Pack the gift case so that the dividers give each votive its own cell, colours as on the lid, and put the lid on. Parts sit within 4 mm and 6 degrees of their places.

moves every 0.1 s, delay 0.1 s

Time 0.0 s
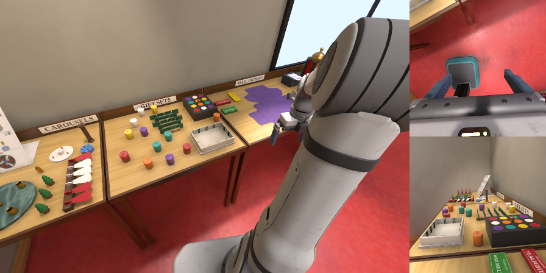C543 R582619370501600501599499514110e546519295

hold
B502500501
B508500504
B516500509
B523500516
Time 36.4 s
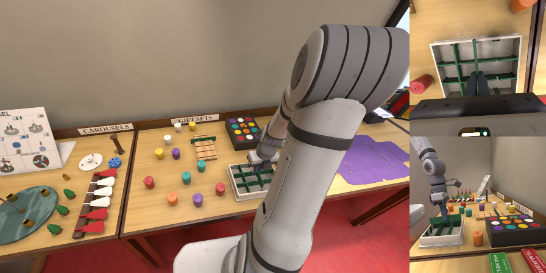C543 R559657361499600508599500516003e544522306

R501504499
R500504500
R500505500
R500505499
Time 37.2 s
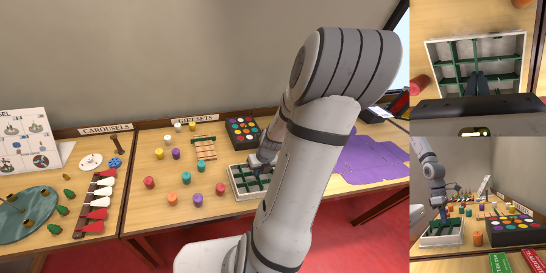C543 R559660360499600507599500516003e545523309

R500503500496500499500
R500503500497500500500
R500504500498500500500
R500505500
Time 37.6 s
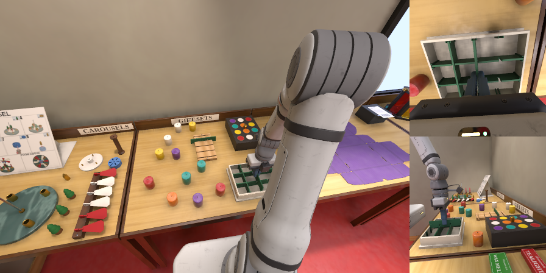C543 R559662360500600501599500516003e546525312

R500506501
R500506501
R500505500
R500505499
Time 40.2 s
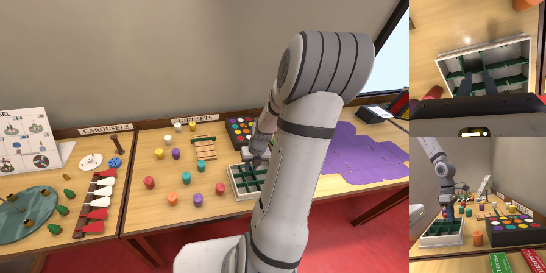C543 R551659369500600501600500497024e542525314

R457500546500533500500
R456501546501534500500
R456501547501534500500
R456502547500534500500
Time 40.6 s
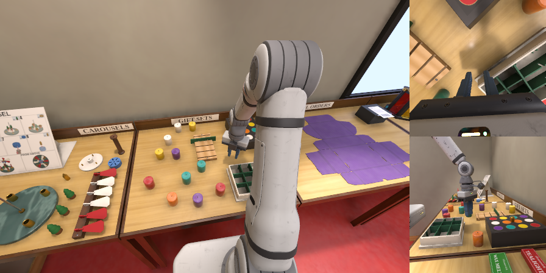C543 R531659390501600500584499446024e531533328

R456502547500534501500
R456502547501534501500
R458502545501532500500
R461503541500529500500
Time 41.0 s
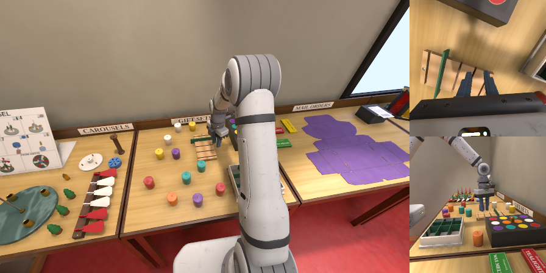C543 R512660410500600500549500413024e522544340

R469503533500524500500
R479502524501517501500
R488501514501510501500
hold
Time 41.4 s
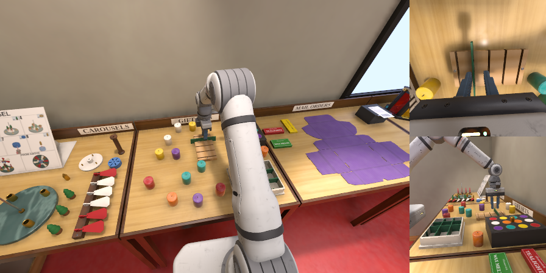C543 R500661422500600500521499402024e517551346

hold
hold
hold
R500506500
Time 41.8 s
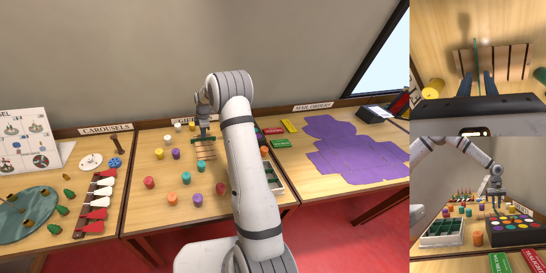C543 R499661423500600500518500402024e517552347

R500513500
R500518500
R500518500
R500513499
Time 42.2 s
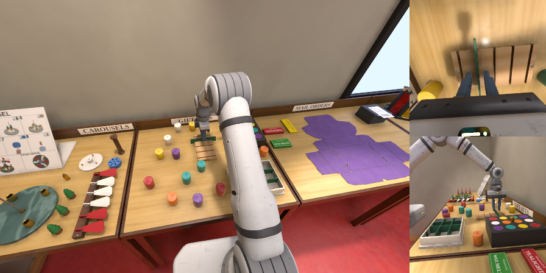C543 R499667423500600500518500402024e516556349

R500508499500500500476
R500503500
hold
hold
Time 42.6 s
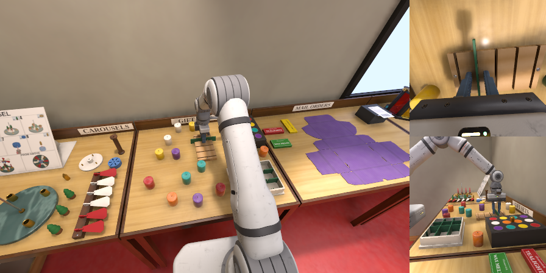C543 R499670423500600500518500402024e516557350

hold
hold
R500498500
R500492500
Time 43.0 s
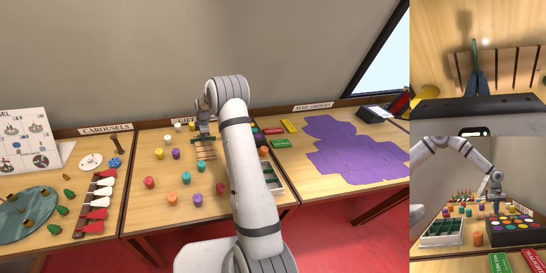C543 R499670423500600500518500402004e516557350

R501486499
R503481498501498500500
R506479495500496500500
R515479487500490499500
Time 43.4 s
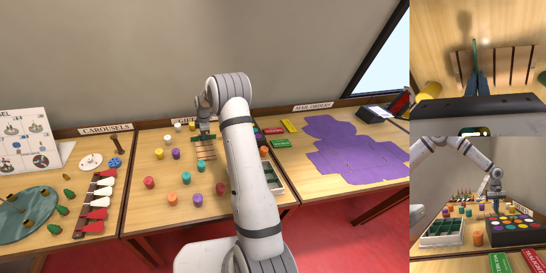C543 R500664423500600501520501402003e517552346

R526480478500484499500
R537480469501478499500
R545481463501473499500
R549486459501470499500
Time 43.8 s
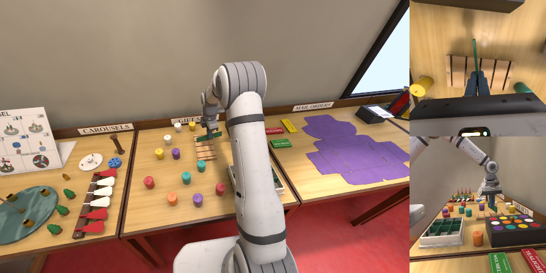C543 R510656414501600501540501408003e522543339

R550491459501469499500
R550496458501468499500
R550499458501468499500
R550501458501468499500
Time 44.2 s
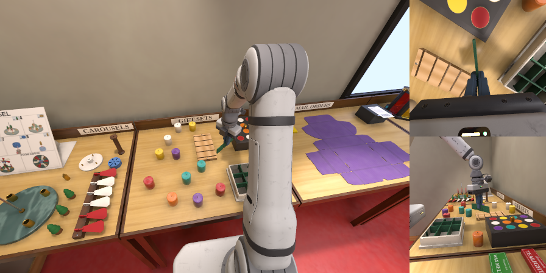C543 R531652397501600504576502435003e533531325

R550502459501469498500
R550503459501469498500
R549504459501469499500
R544505463501472499500
